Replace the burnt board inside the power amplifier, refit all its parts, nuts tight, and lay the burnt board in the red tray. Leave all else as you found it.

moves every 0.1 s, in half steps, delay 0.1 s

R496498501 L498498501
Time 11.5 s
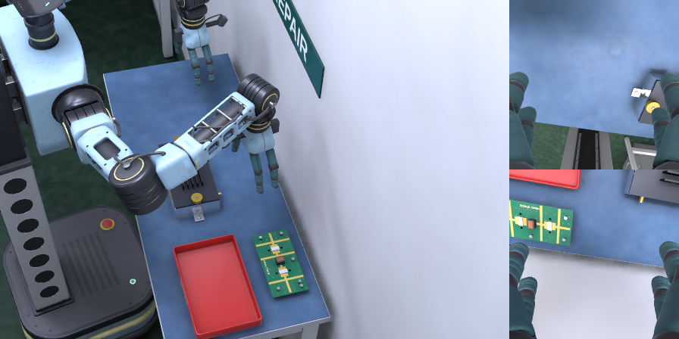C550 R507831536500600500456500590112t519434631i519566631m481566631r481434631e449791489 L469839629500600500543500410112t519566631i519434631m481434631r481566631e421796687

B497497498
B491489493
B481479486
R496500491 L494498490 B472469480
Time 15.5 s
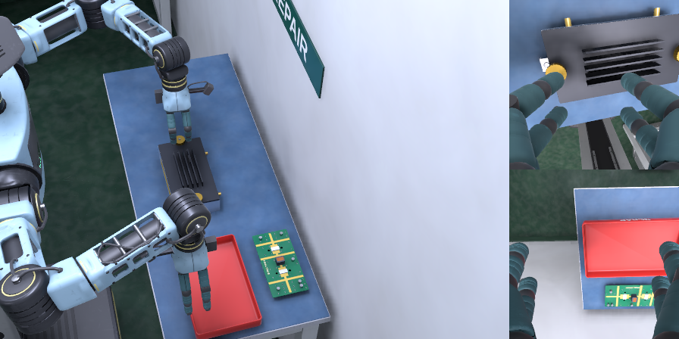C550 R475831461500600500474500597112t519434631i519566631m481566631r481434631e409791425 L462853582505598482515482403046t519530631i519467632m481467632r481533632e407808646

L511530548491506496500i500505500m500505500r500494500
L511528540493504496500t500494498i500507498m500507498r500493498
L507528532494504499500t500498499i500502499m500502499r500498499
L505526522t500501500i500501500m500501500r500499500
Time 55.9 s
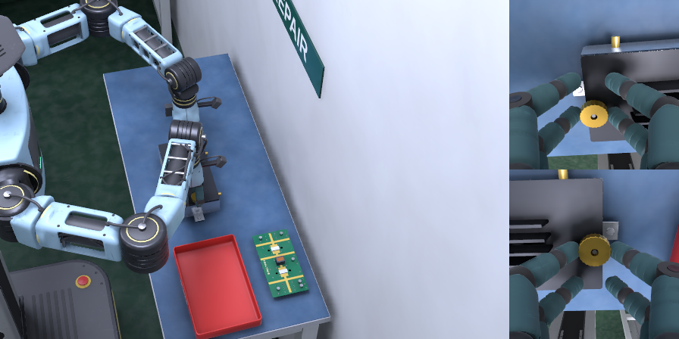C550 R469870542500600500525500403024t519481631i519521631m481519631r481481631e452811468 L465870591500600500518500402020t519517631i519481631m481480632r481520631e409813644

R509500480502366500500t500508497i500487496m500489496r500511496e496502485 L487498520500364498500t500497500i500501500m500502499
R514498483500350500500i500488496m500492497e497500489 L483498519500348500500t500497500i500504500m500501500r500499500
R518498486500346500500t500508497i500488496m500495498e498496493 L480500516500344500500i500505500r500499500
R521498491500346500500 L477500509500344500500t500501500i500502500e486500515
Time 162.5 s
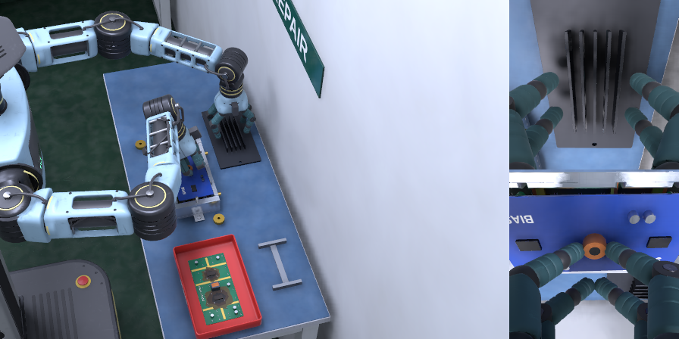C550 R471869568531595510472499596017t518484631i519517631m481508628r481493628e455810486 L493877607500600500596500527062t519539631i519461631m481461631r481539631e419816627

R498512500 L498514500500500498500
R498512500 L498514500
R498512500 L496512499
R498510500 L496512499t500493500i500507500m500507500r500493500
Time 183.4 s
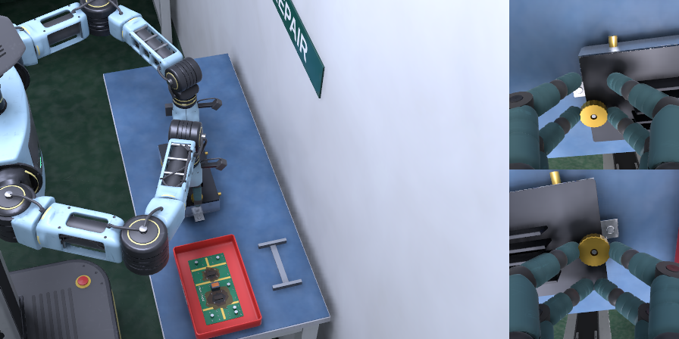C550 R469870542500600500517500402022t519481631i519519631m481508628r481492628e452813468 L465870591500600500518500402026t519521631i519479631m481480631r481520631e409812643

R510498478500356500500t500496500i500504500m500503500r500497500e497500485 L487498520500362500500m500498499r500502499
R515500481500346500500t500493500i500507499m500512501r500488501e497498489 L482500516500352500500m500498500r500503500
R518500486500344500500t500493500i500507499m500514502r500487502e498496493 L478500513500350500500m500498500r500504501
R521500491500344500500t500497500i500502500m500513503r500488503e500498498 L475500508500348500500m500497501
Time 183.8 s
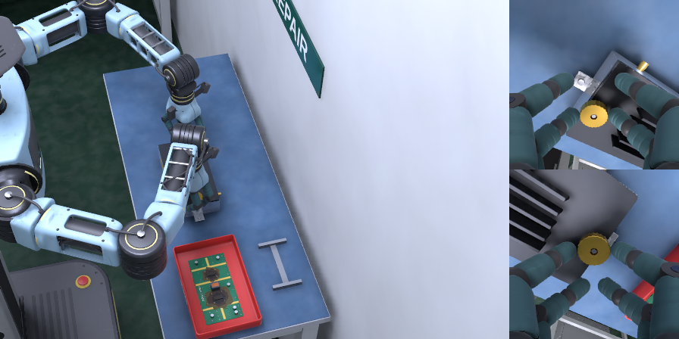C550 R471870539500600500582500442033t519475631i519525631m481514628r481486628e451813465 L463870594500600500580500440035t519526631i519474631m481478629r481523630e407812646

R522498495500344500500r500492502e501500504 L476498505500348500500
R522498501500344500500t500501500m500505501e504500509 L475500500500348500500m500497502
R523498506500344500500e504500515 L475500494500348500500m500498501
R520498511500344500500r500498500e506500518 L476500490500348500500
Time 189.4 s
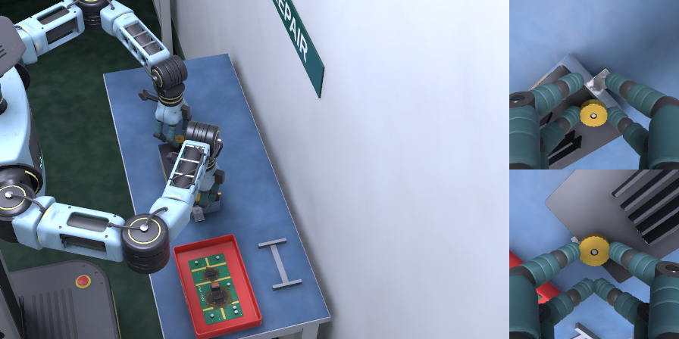C550 R478870541500600500550500587020t519482631i519519631m481506627r481494627e452813469 L457870593500600500553500585018t519517631i519483631m481480632r481519632e405811649

R477500486500656500500t500508497i500486495m500499499r500501500e496500485 L518500512500658498500r500495499
R476500490500656500500t500507498i500487496m500499500e498500489 L520500509500658500500m500507498r500494498
R474500496500654500500m500499500r500501500e498500493 L522500503500658500500
R473498502500654500500e500502498 L523500497500656498500m500507498
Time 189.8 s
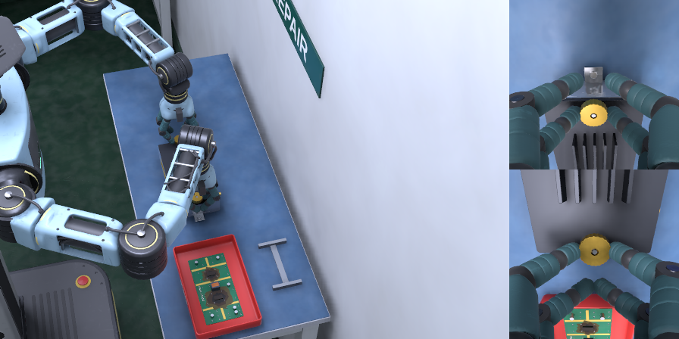C550 R474870538500600500598500518021t518482631i519519631m481507628r481493627e451812465 L460870595500600500599500513018t519517631i519483631m481481632r481519632e405811649

R474500506500654502500r500501500e501502502 L522500493500656498500m500508497r500493497
R477500511500656502500t500507498i500488496m500500499r500499500e502502507 L519500488500656498500
R480500516500656500500t500506498i500489496m500501500e503500511 L516500483500656498500r500493497
R483500519500656500500r500499500e504500515 L511500480500658498500m500509497
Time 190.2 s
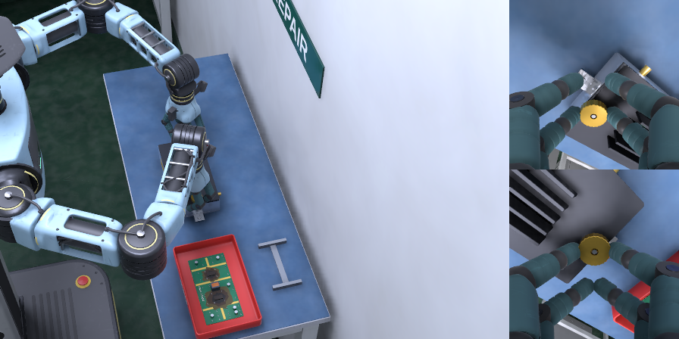C550 R471870540500600500577500436021t518482631i519519631m481507628r481492628e451813465 L464870594499600500573500432018t519517631i519483631m481481632r481519632e407812646

R487500520500640500500t500504499i500492498 L507498481500642498500t500507500i500493500m500502498r500499498
R494498507500558500500t500502499i500498499 L502498492500560500500t500509500i500491500m500499498r500502498
R499498494500462500500t500499500i500501500r500499500 L497498505500464500500t500507500m500498498r500502498
R506500483500388500500t500497500i500503500m500503500r500497500 L490498516500390500500m500497498r500503499
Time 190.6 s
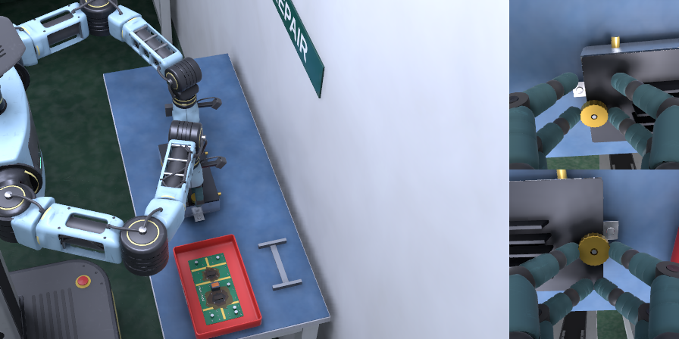C550 R469870542500600500526500403023t518481631i519520631m481508628r481492628e452813467 L465870591500600500519500402031t519524631i519477631m481480630r481521630e409812644

R511500480500356500500t500495500i500505500m500505500r500495500e497500487 L485498519500356500500m500497500r500503500
R516498483500346500500t500493500i500507500m500513502r500488502e496496491 L482500516500346500500m500496501r500504501
R522498487500344500500t500496500i500505500m500513503r500487503e499496494 L478500513500344500500
R522498493500342500500t500499500i500501500m500511503e500498500 L475500508500344500500r500502501
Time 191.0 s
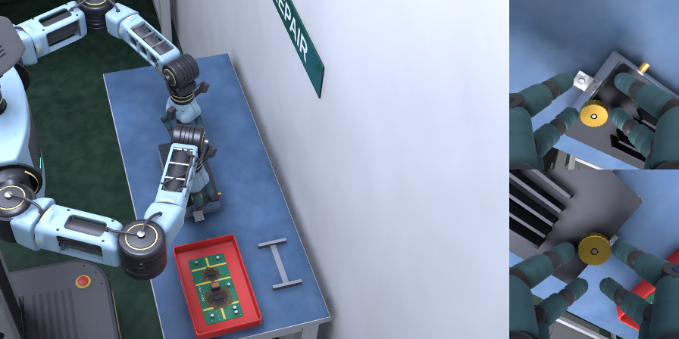C550 R471870539500600500586500449035t518474631i519526631m481515629r481484629e451813465 L463870594500600500582500443035t519526631i519474631m481476630r481524630e407812646

R523500497500342500500m500507502r500493502e501500504 L474500504500344500500
R522498503500342500500e503500511 L474498498500344500500m500499501
R521498507500342500500m500503500e504500515 L475498494500344500500
R520498513500342500500e505500520 L478498489500344500500
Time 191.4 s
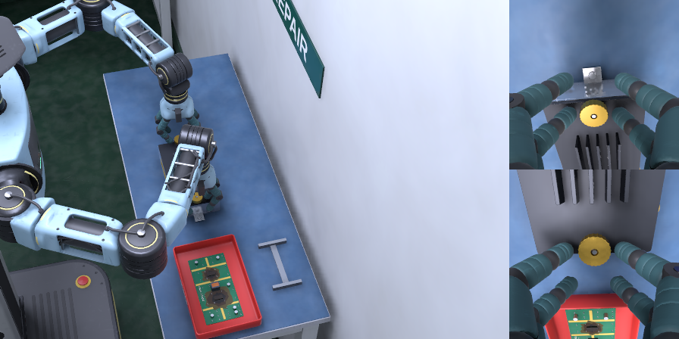C550 R475870539500600500594500535035t518474631i519526631m481524631r481476631e452812466 L459870595501600500596500527035t519526631i519474631m481475631r481526631e405812648

R516498518500340500500t500505500i500495500m500495500r500505500e506502524 L479500485500344502500t500495500i500504500m500505500r500496500e503494497
R511500521500342500500m500495500e506502526 L484500480500344502500
R506500524500342498500t500505500i500495500m500495500r500505500e508502527 L487498476500342500500t500495500i500504500m500505500r500496500
R500498525502342499500t500505500i500495500m500495500r500505500e506500524 L494498476500342500500t500495500i500504500m500505500r500496500
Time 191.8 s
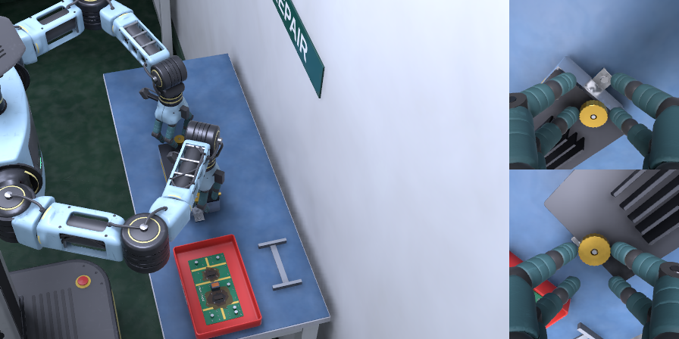C550 R478870541500600500542500591028t518478631i519523631m481522631r481478631e452813469 L457870593500600500550500586030t519522631i519477631m481478631r481523631e404811649

R495498521502358500500t500502499i500495499m500496499r500504499 L497498479500358500500i500504500r500496500
R496498509500440500500t500506497i500488496m500490496r500511496 L498500491498440500500i500504500m500501499r500499500
R499500494500534500500t500511496i500482493m500484493r500516493 L499500506498534500500t500499499i500502499m500505498r500497499
R500500482500610500500t500511496i500482492m500485493r500515493e499500487 L498500516500606500500t500495498i500508497m500511496r500491497
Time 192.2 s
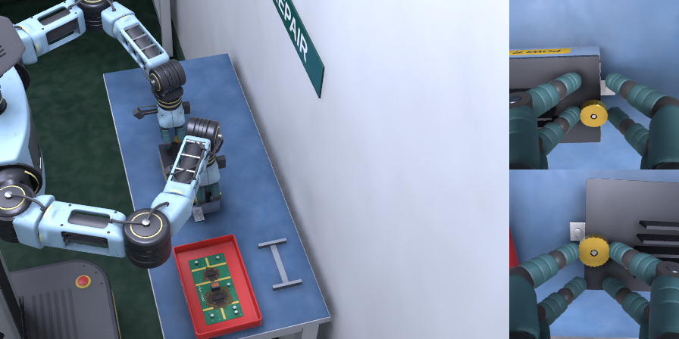C550 R478870545500600500470500595022t518481630i519519631m481514629r481487629e453813472 L456870589500600500479500598020t519517631i519481631m481480631r481520631e406811647

R497498477500642500500t500512496i500481493m500489496r500511496e495498480 L501500521500638500500t500491496i500514494m500518493r500484494
R492498475500654500500e495496478 L505498522500648500500t500490496i500515494m500521492r500482493
R487498476500656500500r500506498e495498478 L509498521500650500500
R482498479500656500500e495500480 L514498518500652500500t500497499i500505498
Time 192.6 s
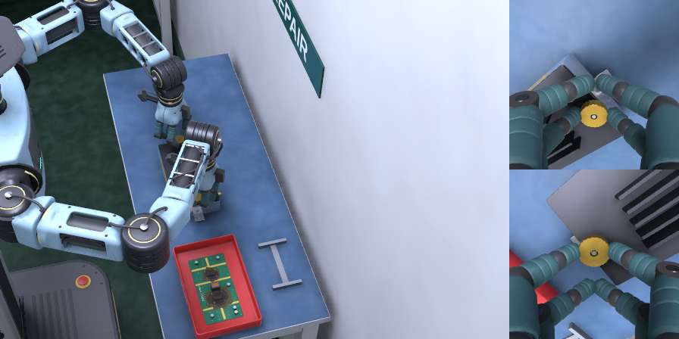C550 R478870541500600501544500590020t518482630i519519631m481506627r481494627e452813469 L457870593500600500551500586000t519508627i519494625m481481631r481519630e405811649

R479498483500656500500e496500483 L517498514500652498500t500509504i500488506m500502501r500498501
R476498488500656502500e497502487 L520498509500652498500
R473498493500658502500e498502491 L521498505500652498500r500497501
R474500498500658502500e499502496 L521500499500652498500m500505499r500496500
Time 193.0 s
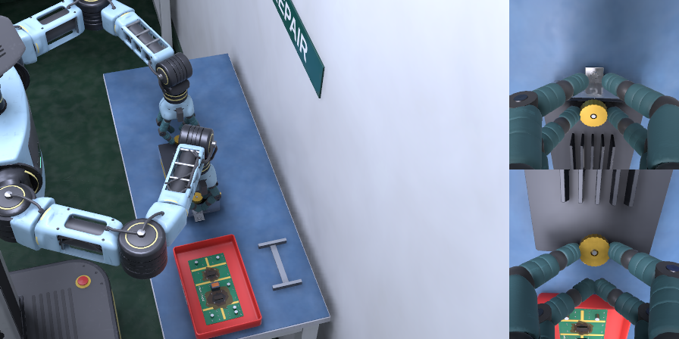C550 R475870539500600500597500523020t518482630i519519631m481506627r481494627e452812466 L460870595500600500598500518014t519515630i519486630m481480632r481520632e405811649

R472500504500656500500 L522500495500652498500r500495500
R475500508500656500500 L519500490500652498500m500506498r500495499
R478498513500656500500e505500512 L516500485500652498500r500494499
R481498518500658500500e504498515 L513500480500652500500m500507498
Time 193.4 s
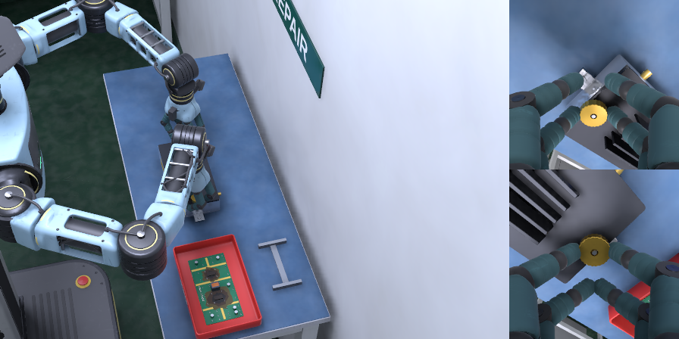C550 R471870539500600500586500449020t518482630i519519631m481506627r481494627e451813465 L463870594500600500585500447018t519517631i519483631m481480632r481519632e407812646

R485498519500650500500e505498520 L509500480500644500500m500507498r500493498
R490500516500608500500 L506500485500604500500m500508498
R494500509500560500500 L500500490500560498500
Lm500509498r500492498
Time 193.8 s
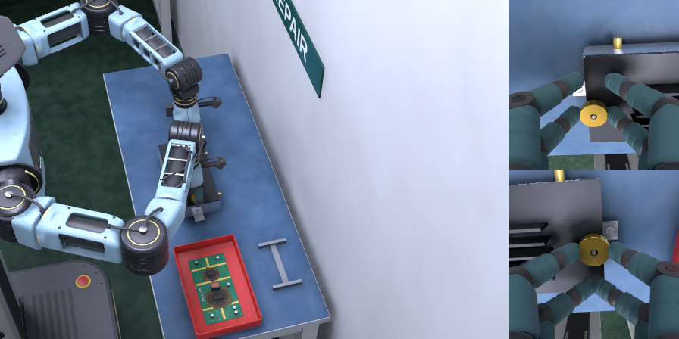C550 R469870542500600500517500401020t518482630i519518631m481506627r481494627e452813468 L465870591499600500517500401018t519517631i519483631m481480632r481519632e409812644

L498500500m500509497r500492497
hold
Lm500510497r500491496
R497498495500474500500t500506499i500490497m500497499r500503499 L497500503500474500500t500509500i500491500m500500498r500500497
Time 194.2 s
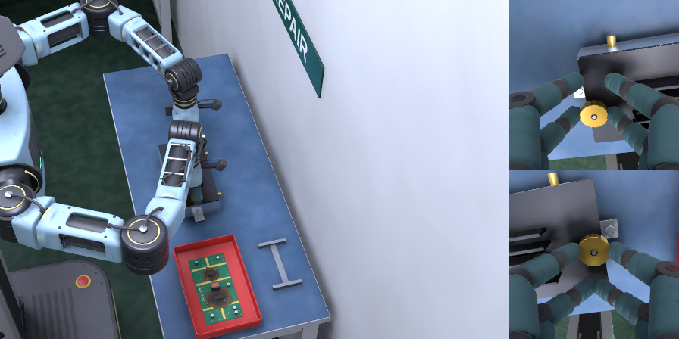C550 R469870543500600500511500401020t518482630i519518631m481506627r481494627e452813468 L465870591500600500511500401018t519517631i519483631m481481632r481519632e409812643

R499498487500426500500t500501500i500501500m500499500r500499500 L495500511500428500500m500499498r500501497
R505498481500382500500t500498500i500502500m500502500r500498500 L490498516500386500500i500493500m500498498r500502498
R509500480500354500500t500496500i500504500m500504500r500496500e496500483 L486498517500362500500m500498499r500502499
R515500481500346500500t500493500i500506500m500512502r500489502e497498489 L482498516500352500500m500496500r500503500
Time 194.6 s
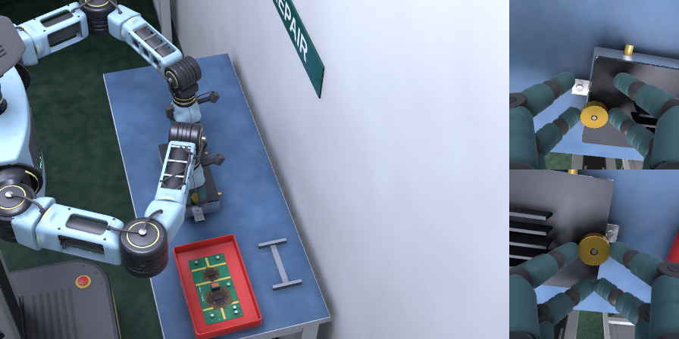C550 R469870541500600500550500413025t519479631i519521631m481508627r481492627e452813467 L465870593500600500549500413034t519525631i519475631m481479630r481521629e408812644

R518498486500344500500t500493500i500506500m500514503r500486503e498496493 L480500514500348500500m500496501r500503501
R523498491500344500500t500498500i500503500m500512503r500487503e500498500 L477500509500348500500r500503502
R524498495500344500500m500508502r500491502e501500504 L474500504500348500500m500498501
R522500501500344500500m500505501e504500509 L473498500500348500500
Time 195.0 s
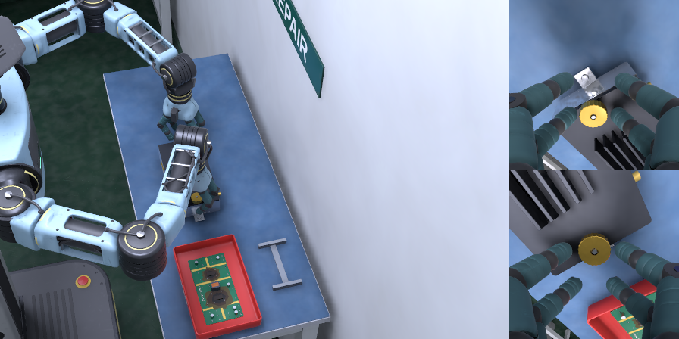C550 R473870539500600500598500483036t519474631i519526631m481521630r481479630e451813465 L462870595500600500598500479035t519526631i519474631m481475631r481525631e406812647

R521500505500344500500r500497501e504502515 L474498496500348502500
R520498511500342500500m500502501e505500520 L478498490500348502500e498494501
R517498516500342500500e507500522 L479498485500348502500e500496500
R514498520500344498500t500504500i500495500m500496500r500505500e508502525 L484498482500348500500t500495500i500506500m500505500r500495500e505496495
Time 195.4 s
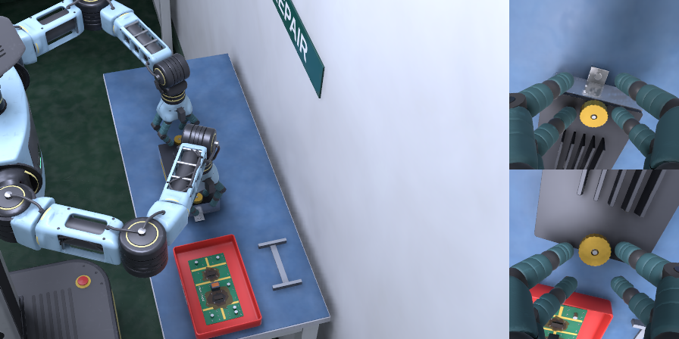C550 R477870540500600500576500565035t519475631i519526631m481525631r481475631e452813467 L458870594500600500580500560035t519526631i519474631m481475631r481525631e404812649

R507500522500344498500m500495500e508502527 L487498478500348500500e508498492
R503500523500344498500t500504501i500495500m500495500r500505500e506502526 L491498477500348500500i500506500m500505500r500495500e508498492
R498498524500344500500t500504501i500495500m500495500r500505500e508502527 L497500477500348500500t500496500i500505500m500505500r500495500e513500487
R496498516500396500500t500505500i500495500e504500517 L500500484500400500500t500499500i500503499m500503499r500497499e511500488
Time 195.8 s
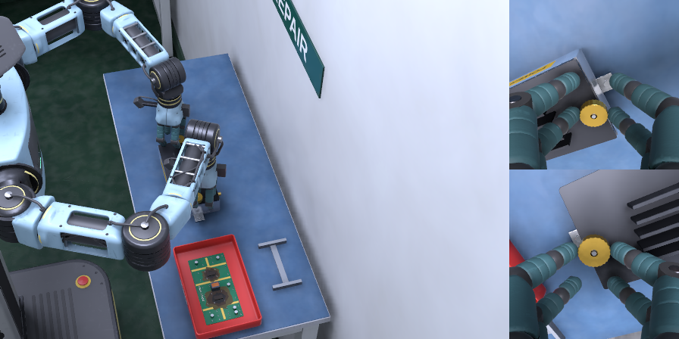C550 R478870543500600500499500600026t519479631i519521631m481520631r481480631e453813470 L456870591500600500507500600025t519521631i519480631m481479631r481521631e405811648

R498498501500490500500t500505498i500492498m500492498r500508498e503500505 L499500498500492500500t500495499i500508497m500509497r500491497e500500500
R499500485500578500500t500509496i500485495m500486495r500514495e498500489 L497500512498580500500t500492497i500514494m500515494r500485494
R499498477500632500500t500512495i500480491m500482492r500518492e496500483 L499498520498630500500t500490496i500517493m500518493r500481493
R494498476500652500500e495500478 L503498523500650500500i500512495m500518493r500482493
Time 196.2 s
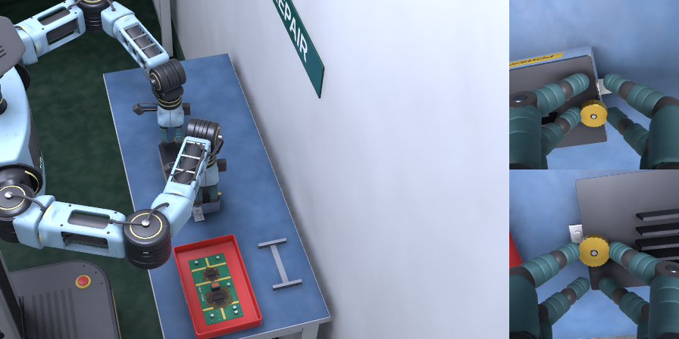C550 R478870543500600500493500600021t519482630i519519631m481510628r481491628e453813471 L456870591500600500502500600007t519514629i519491628m481481630r481519630e406811648

R489498477500656500500t500512496i500479492m500492496e495500478 L509498523500654500500i500506497
R485498478500658500500i500480492m500493497r500507497e495500478 L512498519500656498500i500502499
R480498481500658500500e495500480 L517498514500658498500t500504502i500493503m500509497r500492497
R477498486500658500500e496502485 L520498511500658498500t500508503i500488505m500503499r500498499
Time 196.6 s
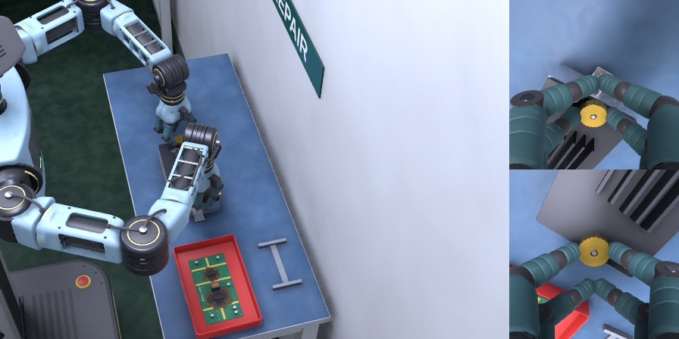C550 R477870540500600500572500569020t518482630i519518631m481506627r481494627e452812468 L458870594500600499578501563000t519510627i519497625m481481630r481518630e404811649

R473498491500658500500t500511497i500481493m500494498r500506498e497502489 L521498505502658499500t500506502i500492503m500506498r500495498
R472498495500658502500i500482493m500495498r500505498e499502494 L522498501500656498500t500498499i500503499m500514496r500487496
R473498502500658502500t500510497i500483494m500496498r500504498e500500498 L522498495500656498500t500492497i500511495m500519493r500482493
R474498506500658500500t500508497i500485495m500498499r500502499e501500504 L519498490500656500500
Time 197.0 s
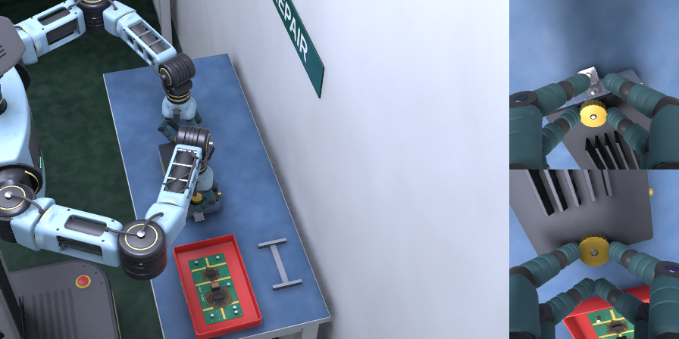C550 R473870539500600500599500488020t518482631i519519631m481506627r481494627e451813465 L462870595500600500598500480007t519514629i519491628m481481631r481518630e406811648

R474498512500658500500t500506498i500489496m500501500r500499500e502500509 L518498486500656498500i500506497
R480500516500658500500t500505499i500490497m500503501r500497501e505502514 L515498481500656498500i500502499
R483500521500658500500t500504499i500491497e506502518 L510498478500658498500t500507504i500486506m500502501r500499501
R488498514500606500500t500502500i500495499m500501501r500499501 L504498484500604500500t500516504i500478506m500492501r500508501
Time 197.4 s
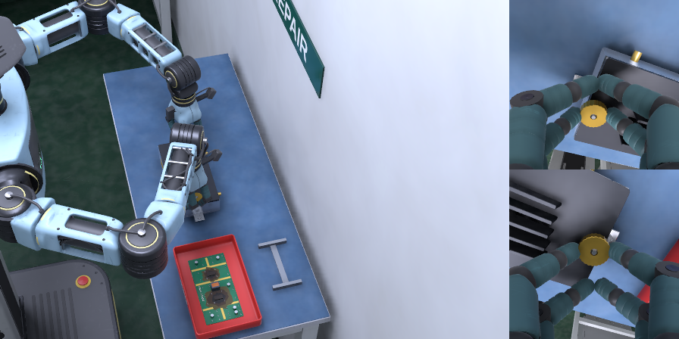C550 R470870541500600500553500415021t518481631i519519631m481508628r481492628e452813466 L465870593500600500547500412000t519510628i519496625m481481631r481518630e408812645

R496498501500512500500t500501500i500501500m500499500r500501500 L498498500500512500500m500491501r500509501
R503498488500424500500t500498500i500502500m500500499r500500499 L493500513500422500500m500492500r500509500
R509500482500372500500t500496500i500504500m500503500r500497500 L487500520500370500500t500503500m500497500r500503500
R513500480500352500500t500493499i500507499m500511501r500488501e497500487 L483500519500350500500m500501500r500500499
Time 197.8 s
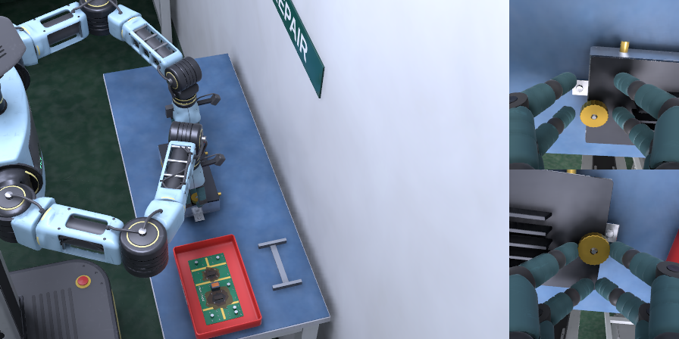C550 R469870541500600500547500412025t518479631i519521631m481509628r481492628e452813467 L465870592500600500542500409033t519525631i519476631m481473632r481527631e409812644

R518500484500348500500t500493499m500513502r500486502e498498493 L480498516500346500500r500498500
R521498489500346500500t500498500i500502500m500512502r500488502e500496498 L477498511500344500500
R524498495500346500500m500508502r500492502e501498504 L476498506500344500500m500501499r500499500
R522498501500344500500e504500509 L475500500500344500500
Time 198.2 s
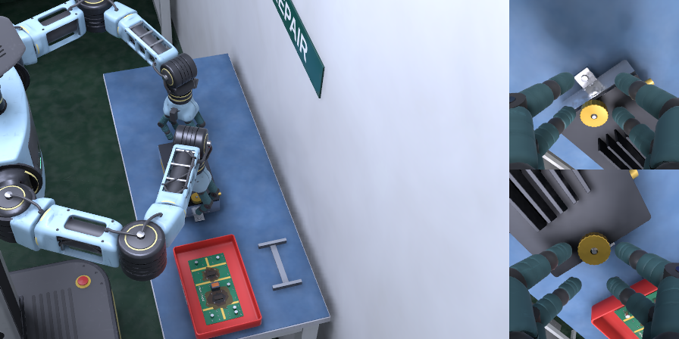C550 R472870538500600500597500478036t518473631i519526631m481521630r481478630e451813465 L462870595500600500596500473035t519526631i519475631m481474632r481526631e406812647

R523498506500344500500m500503501r500497501e505500514 L474500496500344500500
R520500511500344500500e506500518 L476500490500342500500
R517498514500346500500e505500520 L477498486500342500500
R514500518500346500500e506502524 L482498481500344500500
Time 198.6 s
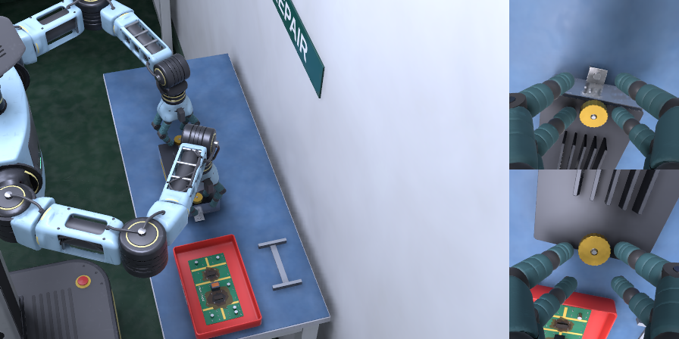C550 R476870539500600500580500561035t518474631i519525631m481525631r481475631e452813466 L458870594501600500582500557035t519526631i519475631m481475631r481526631e404812649

R509498521500344500500e506502524 L487498478500344502500
R505498524500344500500t500505500i500495500m500495500r500505500e506502524 L492498475498344501500t500495500i500505500m500504500r500495500
R498498524500344498500e506500524 L495498476498342500500
R495498519500372498500t500505500i500495500m500495500r500505500e504500519 L499498479500370500500t500495500i500505500m500504500r500495500
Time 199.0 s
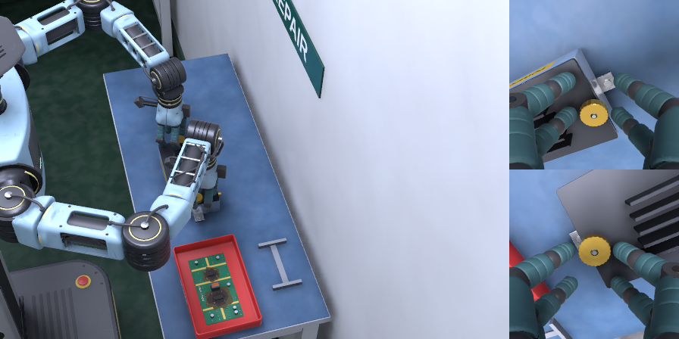C550 R478870543500600500505500600030t518477631i519523631m481523631r481477631e453813470 L456870591500600500508500600030t519523631i519477631m481476631r481523631e405812648

R495500513500418500500t500505500i500495500m500495500r500505500 L499500487500416500500t500495500i500505500m500504500r500495500
Rt500504499i500495499m500495499r500505499 Lm500504500r500496500
Rt500508497i500488496m500489496r500512496 L499500498t500499500m500501500r500498500
Rt500512495i500481492m500483493r500517493 Lt500496498i500507497m500507498r500492497
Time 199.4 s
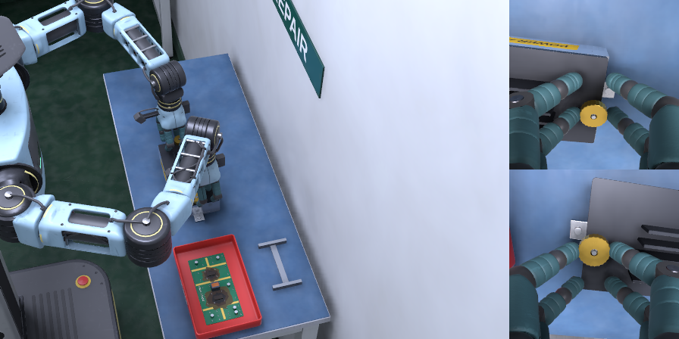C550 R478870545500600500459500591023t519481631i519520631m481517631r481483631e453813473 L456870589500600500462500593020t519518631i519482631m481480631r481520631e406811647

R498498500t500512495i500480492r500515493 Lt500492496i500513494m500514495r500485494
R499498498500508498500t500513496i500479492m500489496r500510496 L498498501500508500500t500489496i500517493m500518493r500481492
R500498492500548498500i500480492m500493497 L496498507500550500500i500512495
R502498484500594500500 L496498516500596500500
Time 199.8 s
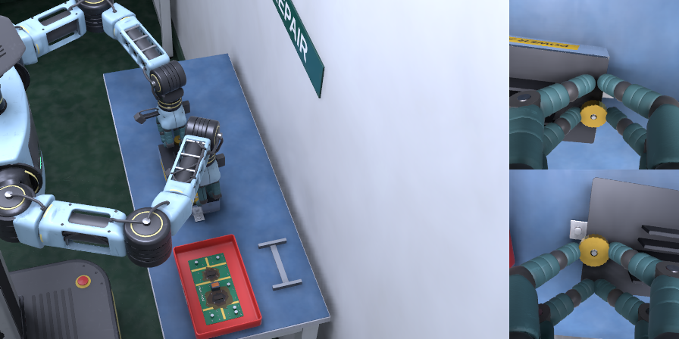C550 R478870545500600500461500592020t519482631i519518631m481506627r481494626e453813473 L456870589500600500464500593000t519509628i519495626m481481630r481518631e406811647

R501498480500632500500m500495498e496500481 L497498520500634500500t500508504i500487506m500502501r500499501
R495498476500648500500t500511496i500483493m500496498r500504498e495498478 L501498523500650500500
R491498477500654500500t500510496i500484494m500498499r500502499e495496478 L507498522500654500500m500503501
R487498478500654500500t500509497i500486495m500499500r500501500e495498478 L511500521500656498500m500504500r500496500
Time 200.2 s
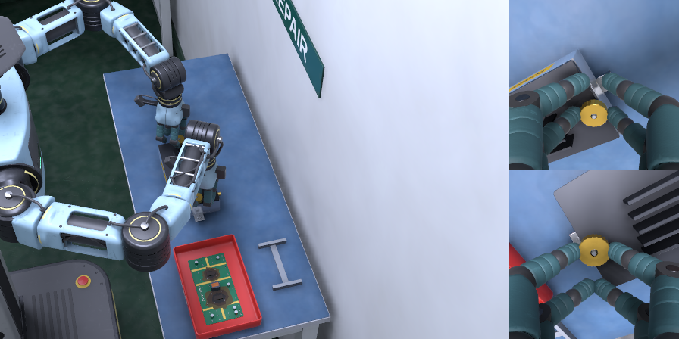C550 R478870542500600500520500598020t518482631i519519631m481506627r481494627e453813470 L456870591500600500523500597010t519514631i519488630m481480631r481520632e405812648

R482498481500654500500t500508497i500487496m500500501r500501500e495500480 L514500518500656498500t500501500i500498500m500505499r500496499
R477498484500654500500t500509497i500486495m500499499e496500483 L518500512500658498500r500495499
R476498490500656500500e496502485 L521500507500656500500m500506499
R473500493500656500500e497502489 L522500503502656500500m500507498r500495498
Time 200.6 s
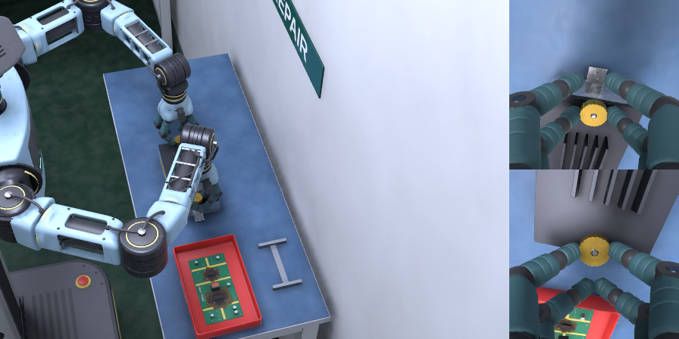C550 R475870539500600500592500539021t518482631i519519631m481507627r481493627e452813466 L459870595500600499594500534017t519517631i519483631m481480632r481519632e404812649

R473500500500656500500t500508498i500487496m500499500r500500499e499502496 L521500497500656498500r500494498
R474498504500656500500i500486495r500501499 L520500493500658498500
R475498510500656500500i500485495r500502499 L519500488500658498500m500508498r500493498
R478500513500654500500i500486495e505500512 L516500483500658498500m500508497
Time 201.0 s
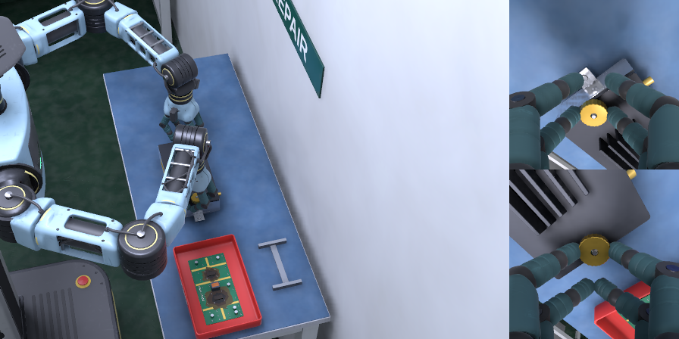C550 R471870539500600500589500454021t518482631i519519631m481507627r481493627e451813465 L463870594500600500586500449018t519517631i519483631m481481632r481519632e406812647

R481500518502654500500i500487496r500500501e504498515 L511500480500656498500r500492497
R486498517500638500500t500505498i500491497m500501500r500499500 L507500479500640498500t500506500i500494500m500503497r500498497
R492498506500558500500t500502499i500497499m500500499r500500499 L502500490500558500500t500509500i500491500m500499498r500502498
R499498494500464500500t500499500i500501500m500501500r500499499 L497500505500464500500m500497498r500503498
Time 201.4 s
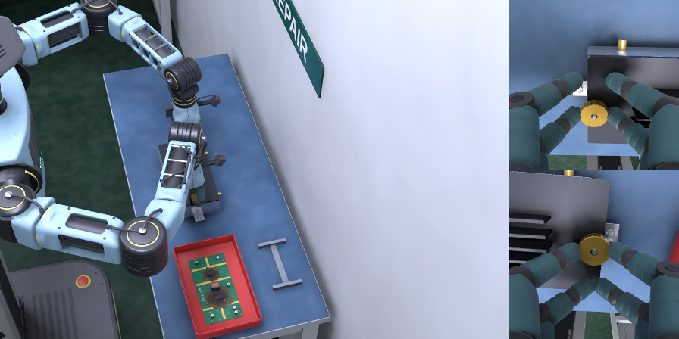C550 R469870542500600500527500404021t518481631i519519631m481508628r481492627e452813467 L465870591500600500521500402023t519520631i519481631m481480631r481520631e409812644

R506500483500390500500t500497500i500503500m500503500r500497500 L490498516500390500500m500497499r500503499e491496512
R513500480500356500500t500495500i500505500m500505501r500495501 L485498519500358500500m500497500r500504501e488496516
R516498483500346500500t500493500i500508500m500513503r500488503 L482498516500348500500m500497501e486496517
R522498487500342500500t500496500i500506500m500513503r500487503 L478500513500344500500m500497501e484496515
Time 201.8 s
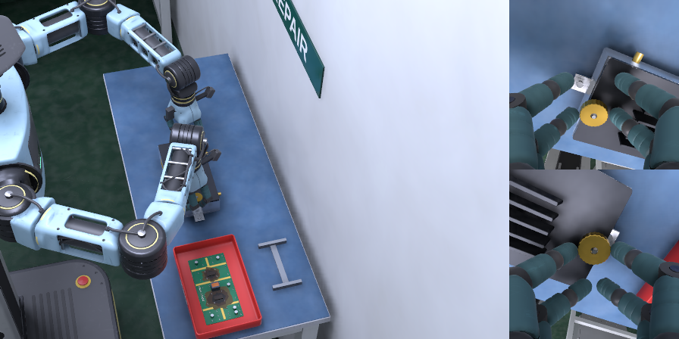C550 R470870540500600500573500432030t518477631i519523631m481511628r481489627e452813466 L464870593500600500568500427035t519526631i519474631m481477630r481524630e408812645

R522498493500342500500i500501500m500511502r500489503 L475498508500344500500
R523498497500342500500m500507501r500493502 L474498504500344500500r500501500
R524498504500342500500m500504501r500496501 L474498498500344500500
R522500510500342500500e506498516 L475498494500344500500
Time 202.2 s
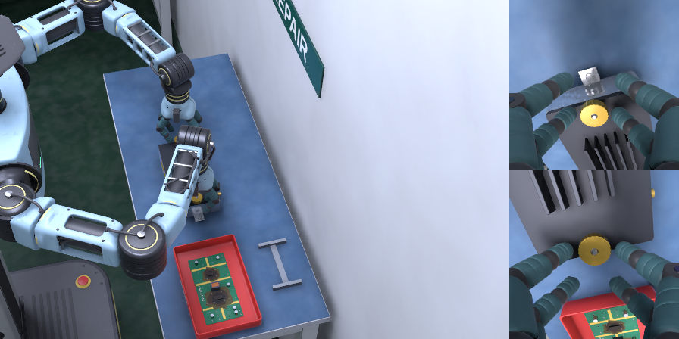C550 R474870539500600500599500513036t518474631i519526631m481523630r481477631e451813465 L460870595500600500600500505036t519526631i519474631m481475631r481525631e405812648

R520500513500342500500r500498500e505496520 L478500489500342500500
R516500518500342500500t500505500i500495500m500495500r500505500e507496522 L481500485500342500500t500494500i500505500m500504500r500495500e500496500
R511498521500342500500m500495500r500505500e506498524 L484498480500344502500
R506498524500342500500t500505500i500495500m500495500e506500526 L487498476500344502500t500494500i500505500m500504500
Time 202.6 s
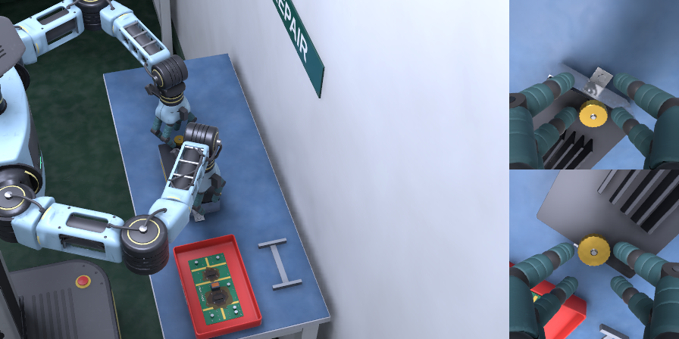C550 R478870541500600500552500585031t518476631i519524631m481523631r481477631e452813468 L457870593501600500559499581031t519523631i519476631m481476631r481524631e404812649

R500498525500342500500t500505500i500495500m500495500r500504500e506502524 L494498476498344500500t500496500i500505500m500504500r500495500
R497498522502358500500t500502499i500496499m500497499r500503499e505502522 L497500479500358500500t500497500i500504500m500504500r500496500
R496498509502440500500t500506498i500489496m500491497r500510497e502502509 L498500491500440500500i500502500m500501500r500498500
R499500494500534498500t500510496i500483493m500485494r500516494e499500496 L497500505500532500500t500495498i500507498m500507498r500493498
